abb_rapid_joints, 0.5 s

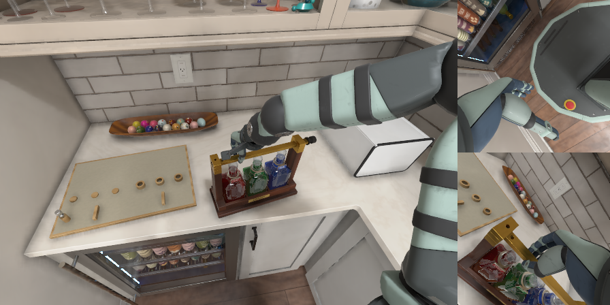R joints 149 20 29 116 32 1 -9, 523 -159 1130, 0 1 -100, 100 6 0, 13, tips 12 27 104, 17 52 104, 3 52 105, -11 52 102. L joints 15 -2 -2 34 2 18 3, 27 188 481, -61 0 -79, -79 0 61, 81, tips 13 10 103, 18 -89 104, 3 -89 105, -11 -90 102. Torso joints 828. Base. Head -15 45. Camera 132 -22 1563, 68 -19 -71, -26 -96 0
T_ROB_R: MoveAbsJ [148.7,20.1,28.9,115.8,31.7,0.9,-9.1], vmax, fine, tool0;
T_ROB_R: g_MoveTo 12.7;
T_ROB_R: Set_thumb [11.8,26.5,104.1];
T_ROB_R: Set_index [17.2,51.7,104.4];
T_ROB_R: Set_middle [3.0,52.0,104.8];
T_ROB_R: Set_ring [-11.0,51.8,102.2];
T_ROB_L: MoveAbsJ [15.2,-1.9,-1.6,33.5,1.5,17.9,2.6], vmax, fine, tool0;
T_ROB_L: g_MoveTo 80.6;
T_ROB_L: Set_thumb [12.6,10.3,103.3];
T_ROB_L: Set_index [17.7,-89.0,104.3];
T_ROB_L: Set_middle [3.4,-89.5,105.3];
T_ROB_L: Set_ring [-10.5,-90.1,102.1];
Set_torso [827.7];
Set_base [0.0,0.0,0.0];
Set_head [-15.3,45.0];

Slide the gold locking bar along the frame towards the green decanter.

T_ROB_R: MoveAbsJ [148.4,18.1,30.4,115.6,32.4,0.7,-6.6], vmax, fine, tool0;
T_ROB_R: g_MoveTo 0.3;
T_ROB_R: Set_thumb [14.5,48.6,95.1];
T_ROB_R: Set_index [16.9,40.2,100.1];
T_ROB_R: Set_middle [3.2,45.6,102.1];
T_ROB_R: Set_ring [-10.4,47.5,100.5];
T_ROB_L: MoveAbsJ [15.1,-1.9,-1.6,33.3,1.5,17.9,2.6], vmax, fine, tool0;
Set_base [0.1,0.1,0.0];
